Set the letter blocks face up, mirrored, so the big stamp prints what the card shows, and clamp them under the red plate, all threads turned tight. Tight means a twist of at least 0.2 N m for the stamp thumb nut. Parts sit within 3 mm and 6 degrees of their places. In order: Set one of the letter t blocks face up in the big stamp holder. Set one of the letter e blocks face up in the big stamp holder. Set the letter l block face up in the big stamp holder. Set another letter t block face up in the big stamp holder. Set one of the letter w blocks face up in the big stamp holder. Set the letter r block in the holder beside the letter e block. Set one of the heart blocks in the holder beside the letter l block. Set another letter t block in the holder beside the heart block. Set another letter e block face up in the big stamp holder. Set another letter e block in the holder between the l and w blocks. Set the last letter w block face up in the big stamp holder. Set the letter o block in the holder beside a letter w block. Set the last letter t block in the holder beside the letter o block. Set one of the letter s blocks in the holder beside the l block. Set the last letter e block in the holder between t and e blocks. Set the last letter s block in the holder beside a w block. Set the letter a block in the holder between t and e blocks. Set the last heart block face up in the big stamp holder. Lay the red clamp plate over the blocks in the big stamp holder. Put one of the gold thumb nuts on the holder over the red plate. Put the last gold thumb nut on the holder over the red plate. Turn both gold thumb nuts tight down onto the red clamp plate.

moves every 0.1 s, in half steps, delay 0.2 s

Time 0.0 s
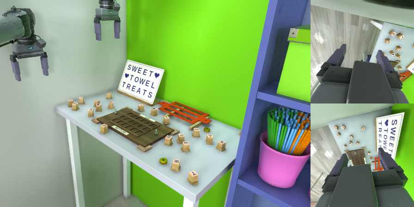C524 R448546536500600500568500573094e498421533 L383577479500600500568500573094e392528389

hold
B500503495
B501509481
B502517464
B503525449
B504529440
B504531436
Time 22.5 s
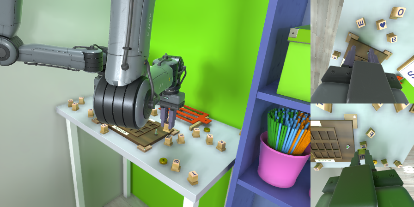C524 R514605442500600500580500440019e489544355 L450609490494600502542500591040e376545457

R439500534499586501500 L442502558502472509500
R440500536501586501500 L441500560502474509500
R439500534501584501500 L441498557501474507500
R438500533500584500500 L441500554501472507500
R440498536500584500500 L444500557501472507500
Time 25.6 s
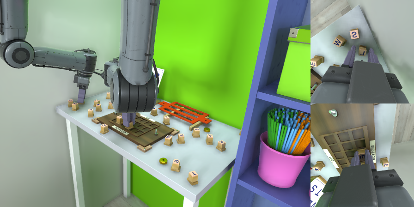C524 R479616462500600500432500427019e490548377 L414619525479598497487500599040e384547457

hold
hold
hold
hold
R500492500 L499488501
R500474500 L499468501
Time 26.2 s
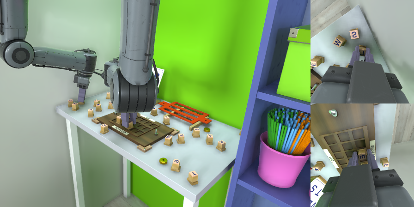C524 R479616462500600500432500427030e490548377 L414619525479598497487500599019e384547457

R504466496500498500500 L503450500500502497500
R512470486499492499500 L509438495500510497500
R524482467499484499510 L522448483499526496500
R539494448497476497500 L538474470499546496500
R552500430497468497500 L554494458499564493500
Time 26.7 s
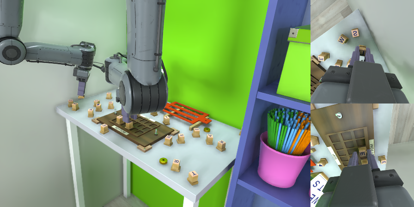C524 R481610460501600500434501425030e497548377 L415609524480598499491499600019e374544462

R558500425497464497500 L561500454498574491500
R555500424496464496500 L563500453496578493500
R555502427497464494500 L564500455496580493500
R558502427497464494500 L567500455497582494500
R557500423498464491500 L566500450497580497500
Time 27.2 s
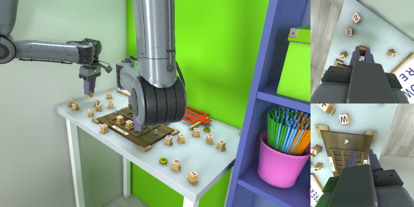C524 R494609443504600499459500409040e504545358 L429606514487599506549500587019e371543456

R557500426498464491500 L564500455499580499500
R558500427499464493500 L566500456500580500500
R557502426499464493500 L564500452503580500500
R557502426500464492500 L563498453504580499500
R557500429502464493500e412456443 L566498453504578499500
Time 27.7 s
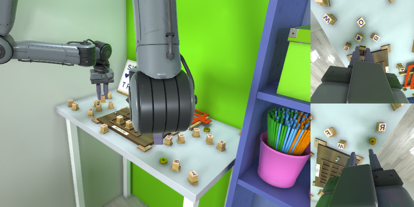C524 R510609422511599499493500400040e502536336 L447606501496599511596500528019e371543456

R558500427502464493500e395458460 L566500453507580499500
R560500426502464493500e396464482 L561500457507576496500
R557500429502466493500e412472499 L553500463506566495500
R547504435500472494500 L541508471504550496500
R533508453502480496500 L525520483503530497500
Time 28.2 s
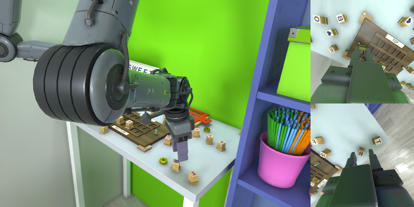C524 R525609402516599505527501404040e476525324 L465606488508598516589500454019e372543464

R521514475500488497500 L512528492501512499500
R509520492500494497500 L503534497
R503520500 L500528500500500500500
L500516500
R499504501
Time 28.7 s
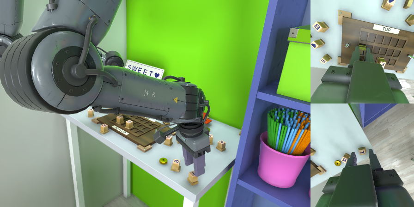C524 R533612392518598509543500410040e470522323 L471612484514598516574500433019e375544464

hold
hold
L499500501
hold
R500502500
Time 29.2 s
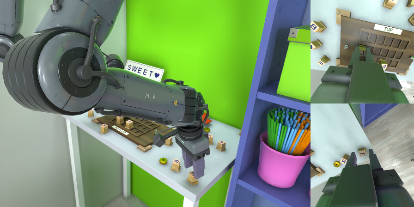C524 R533614392519598509544500410040e471523323 L471614484514598515574500433019e375544463

R500508500 L500502500
R501516501 L499506499500502500500
R501522501 L499508499
R500522500 L500510500
R500518500 L500508500
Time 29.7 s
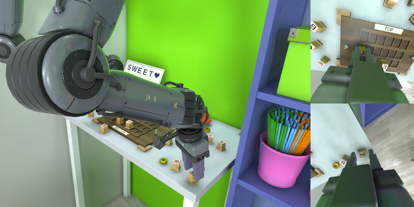C524 R533616392519598509543500410040e472523323 L471615483514598515573500432019e375544463

L500506500
R500504500
hold
R500500500
hold
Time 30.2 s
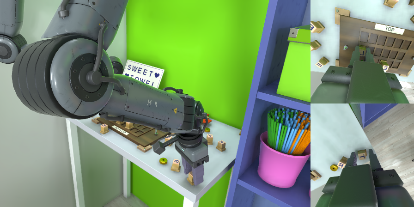C524 R533620392519598509543500410040e473524324 L471616484514598515573500432019e376544463

R500500500500502500460 L500502500500500500511
hold
R500500500500500500500
hold
L500500500
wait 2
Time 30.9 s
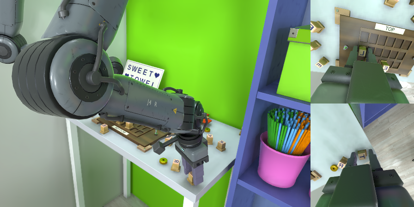C524 R533620392519598509543500410032e473524324 L471616483514598515573500432030e376544463

hold
R500488500 L500490500
R500468500 L500474500
R497448503500496500500 L494468503500494500500
R493436510500490500500 L486474505499486501500
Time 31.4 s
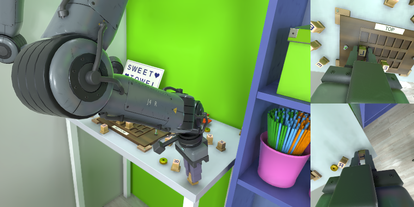C524 R534619392519598509543500410019e473524324 L471615484514598515573500432030e375544463

R481446526500476500500 L468486510496472504510
R465470548499458501500 L452494519493454504500
R455488566500442500500 L438498527493440504500
R447496576500432500500 L431500528493434504500
R443500580501428501500 L428502528493432501500
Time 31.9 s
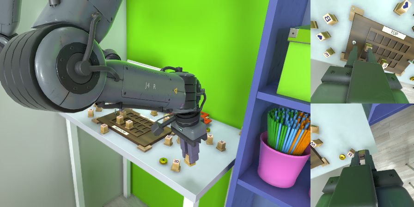C524 R529605398517598512559500419019e473521321 L464610486509599515586500449030e372543461

R441502581501426501500 L428500528493430501500
R440502580500426500500 L429500530496430501500
R443500580500426500500 L432500530499432501500
R443500580501426501500 L429500530501432501500
R441500581500426503500 L427502530504432502500
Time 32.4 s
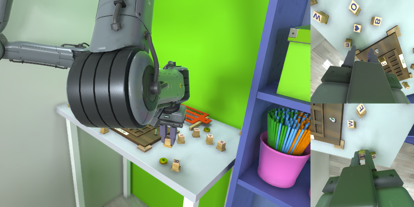C524 R514605419506598520597500475019e491528324 L445610494499599510599500513040e367541449

R441500581499428501500 L429500530506432503500
R441500581500428500500 L429500530505432506500
R445500576500430500500 L429500530507434507500
R451500567500438500500 L431500528505434509500
R463508551500454500500 L442502523504444507500
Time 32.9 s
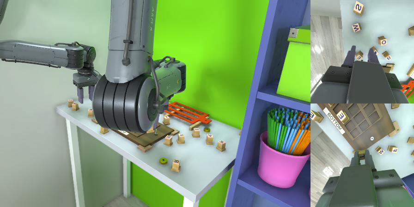C524 R498605441491598519590500544019e490542349 L425610502490599510571500571040e365539443

R479522527499474501500 L461508517503462506500
R493532510499488501500 L480514505501478504500
R499538501 L493520501
R501532499 L499518501
R501518499 L500510500
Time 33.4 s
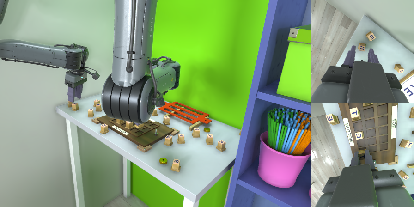C524 R490609453485598514568500574019e491547365 L412611507481598507533500594040e364539447

R499506499
L499500501
hold
hold
hold
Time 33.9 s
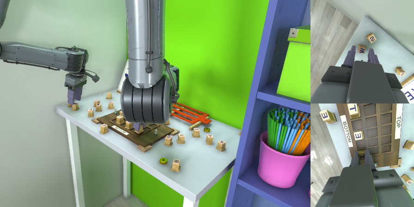C524 R490614453485598514568500574019e499546363 L412614507481598507533500594040e366540444

L501506501
R500504500 L503512500
R500508500 L503520500
R500510500 L500526500
R500510500 L501522499
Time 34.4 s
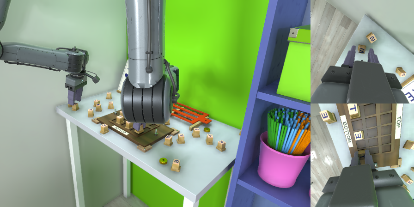C524 R490614453485598514568500573019e499546363 L412615507481598507533500594040e368540443

R500508500 L500514500
hold
hold
hold
R499500499500500500511 L499500499500500500460
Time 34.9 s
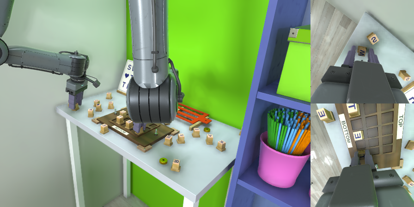C524 R490616453485598514568500573019e501546363 L412620507481598507533500594040e373542439

hold
R500500500
hold
hold
hold
R500492500 L501488501
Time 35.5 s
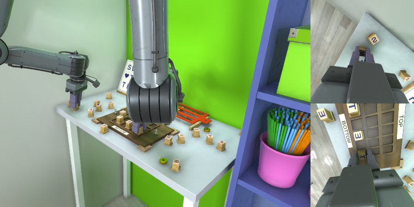C524 R490616453485598514568500573030e501546362 L412620507481598507533500594019e373542439

R500474500 L501468501
R499466499500502500500 L501450501500504500500
R503470494500506500500 L506438497499510499500
R511482485499510499510 L519446491496526496500
R519492474499516499500 L535472482495550491500
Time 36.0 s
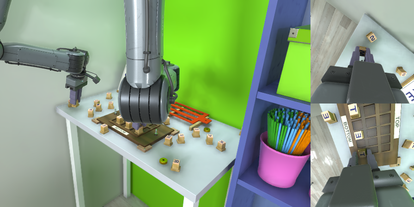C524 R490612452485598514568500573030e496546363 L412613507481598507534500594019e366540445

R524498464499522499500 L549492474493568490500
R526500460497524497500 L556500470491578490500
R525500466497524497500 L556500475490584493500
R525500466496526498500 L558500474490584493500
R524500464496526498500 L558500471489584494500
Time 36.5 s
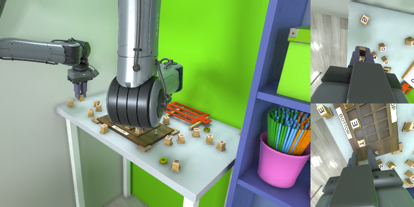C524 R495609445489598515579500561039e494545355 L422606502492599508575501566019e364538440

R524500461496524498500 L558500471490584498500
R526502463494524497500 L559500473492586500500
R525500466494526497500 L555498474494586500500
R526500463494526497500 L558500471496584498500
R524500461496524498500 L558500471497584500500
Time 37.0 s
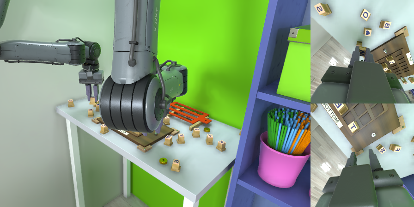C524 R501609435494599513592500540040e493541345 L438606495499600502600501490019e370540437

R526500463496524498500 L556500473500584500500
R527500464493526498500 L556500473503584497500
R526500463493524498500 L556500473503584494500
R523500463494524500500 L556500473502584493500
R526500463494526500500 L558500471502584490500
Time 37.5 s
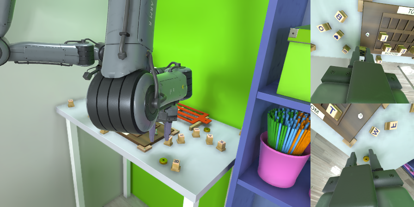C524 R509609425498600509599500517040e489538339 L454606487501600501561500421019e374543445

R526502463494526500500 L558498471500584489500
R524500464494524500500 L558500471499584487500
R526500463494524500500 L561500471498584486500
R524500464497524500500 L555500474496580487500
R524500464497524500500 L546498476495570488500
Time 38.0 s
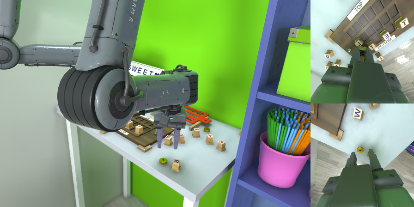C524 R515609414500600504600500493040e479536338 L470606479510599498484500401019e382545444

R521502470497520500500 L535506482495552491500
R514506479497514500500 L520520490496532496500
R507514490497508500500 L509530498499514499500
R502522496 L501536499
R501520499 L500530500500500500500
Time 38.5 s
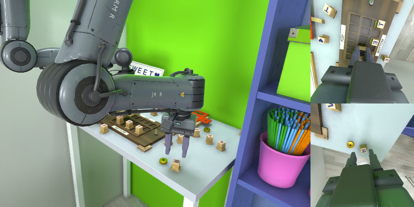C524 R521610406500600501596500473040e471535340 L481608474515598486433500425019e396546438

R501510499 L500516500
hold
R499502501
L500500500
hold
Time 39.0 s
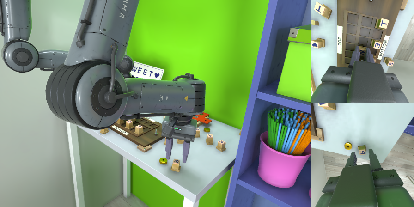C524 R522614405500600500596500472040e476534337 L482614473515598486432500427019e396546441

hold
R500504500 L499502501
R500512500 L499504501
R501520499 L500508500
R501524499 L500510500
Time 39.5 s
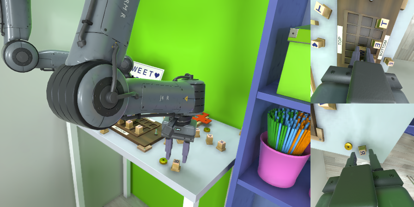C524 R521614405500600500596500472040e477534336 L481614473515598486432500426019e396546441

R501520501 L500510500
R499512501 L500508500
R499506501
hold
hold
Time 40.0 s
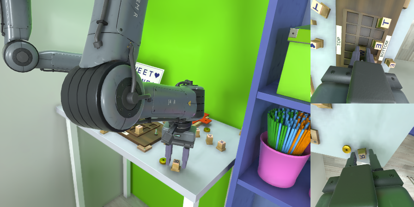C524 R522619405500600500596500472040e483534333 L481616473515598486432500427019e395547443

hold
R501500499499500501460 L500502500500500500511
hold
hold
hold
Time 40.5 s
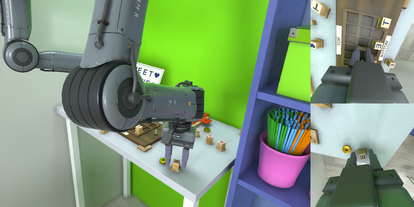C524 R522619405500600500596500472040e483534334 L482616473515598486432500426019e395547443

hold
hold
hold
hold
R499488501 L500490500
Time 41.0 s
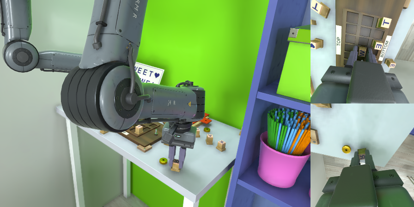C524 R522620405500600500596500472019e483534334 L481616473515598486432500426030e395547443

R499468501 L499474501
R496448504500498500500 L500466503500496500500
R494436511500494500500 L505470506501488501500
R483446526500484500500 L515480516503476503510
R467470547500472500500 L521492529503462503500
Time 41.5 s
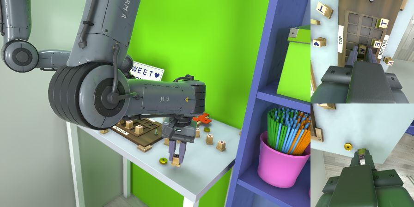C524 R521613406500600500596500473019e475535338 L482612474515598486433500426030e396546440

R458488563499462499500 L528500534501450504500
R449498571500454500500 L533500535503444506500
R444500578501452501500 L534498540504442507500
R440500582501452501500 L531500539502440509500
R443500580500452500500 L531500539500442508500
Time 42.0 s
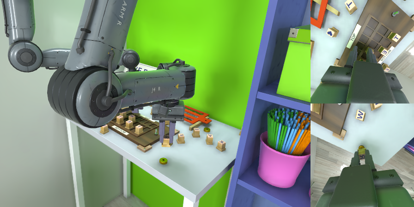C524 R512605419500600500600500501019e475538345 L488609481515599494466500406038e398547448

R444500578500450500500 L532500538500442508500
R443500580501450501500 L532500538500442508500
R443500580500452503500e504520578 L530500538500442508500
R446500574500456500500e502514579 L530498535498444507500
R452500569500460500500e507510570 L530498535497446506500
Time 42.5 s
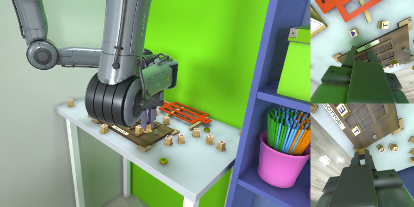C524 R496605441500600500588500547019e484545359 L497609492508600501521500402040e408548459

R465508551500470500500e518506552 L527502529497454506500
R479520527501482501500e536504530 L519508521497466506500
R491532511501492501500e550502513 L511514512497480503500
R497538503 L506520503
R500532500 L500520500
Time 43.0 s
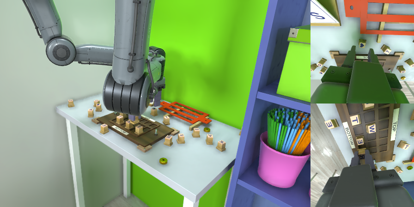C524 R485607457500600500569500573019e489548376 L504610500501600501563500422040e421545465

R501516499 L497512500
R500506500
L500502500
hold
hold
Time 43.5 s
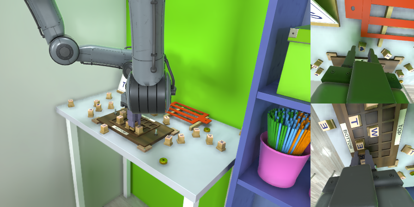C524 R485614457500600500568500573019e499548377 L504614501501600500565500424040e422545465

hold
R499502499 L499506499499500501500
R500504497 L500512500
R501506499 L500518500
R500510500 L500524500
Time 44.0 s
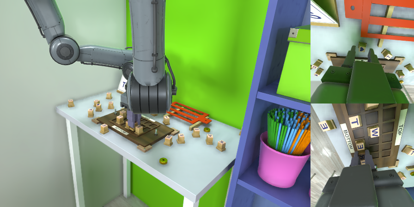C524 R485614457500600500568500573019e499548377 L504614501500600500565500424040e423545465

R500510500 L500520500
R500506500 L501512499
L501506499
R500502500
hold
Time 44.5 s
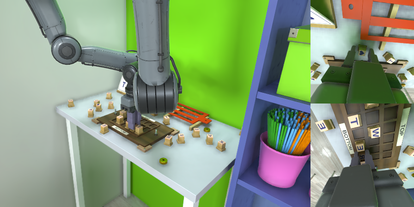C524 R485616457500600500568500573019e502548377 L504619501500600500565500424040e424544464

hold
R500500500
hold
hold
hold
R500500500500500500511 L500500500500500500460
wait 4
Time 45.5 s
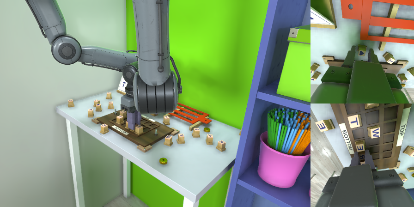C524 R485616457500600500568500573019e502548377 L504619501500600500565500424040e424544464

hold
hold
hold
R500494500 L500492500
R500478500 L500472500
R499466499 L497452500500502500500
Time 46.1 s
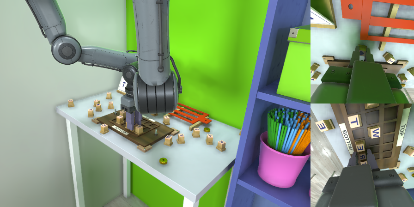C524 R485616457500600500568500573030e502548377 L504619501500600500565500424019e424544464

R497470500 L493440498501508501500
R500480500499498499510 L486442497501520501500
R503490500 L475464490500542500500
R500498500500500500500 L462486486499560501500
L454500483499570501500
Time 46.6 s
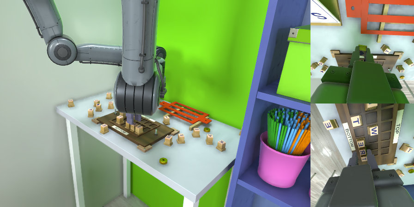C524 R485610457500600500568500573030e492548376 L503608500500600500561500421019e420545465

R500500500 L453500481500574500500
L451500482500576500500
L451502482500578500500
L451502482500576500500
R506500503500496500500 L454500483499574501500
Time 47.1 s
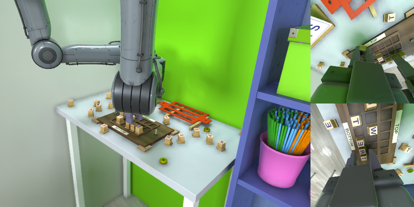C524 R485609457500600500568500573040e492548376 L491605496500600500497500400019e407548460

R515500511500486500500 L458500484499566501500
R530500524500470500500 L469506487500552500500
R554500540500446500500e507500543 L480518494500532500500
R571498554500428500500e516498553 L490530498500516500500
R582498560500420500500e529496561 L497536500
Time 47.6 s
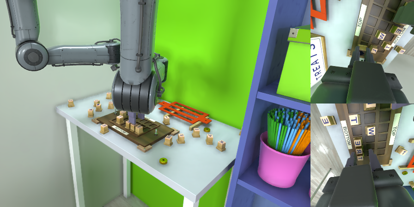C524 R488609459500600500559500581040e492548379 L479606491500600500438500422019e398548454

R584500562500418500500e543492561 L500532500
R582500560501418499500e551488562 L500520500
R571500551501428499500e559486555 L501508499
R554504538501446499500e558484542
R532512523500466500500e550486525
